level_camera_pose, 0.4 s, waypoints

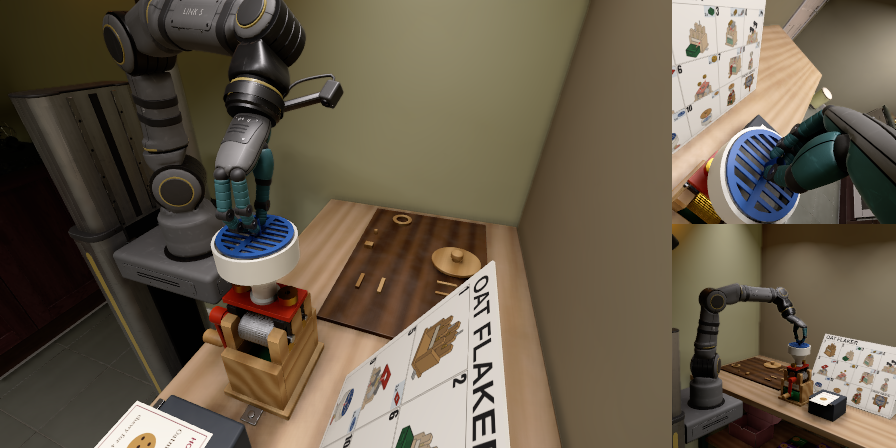R -97 179 312, 2 100 -3, -35 -2 -93, 7, tips 13 30 105, 17 49 105, 4 49 105. Base. Camera 453, -1 51 86, 100 2 0
R476545328502600497465498407007t500500500i500500500m500500500 B500500500

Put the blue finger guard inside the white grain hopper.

R476550328502600497465498407000t501509497i500494498m500496498
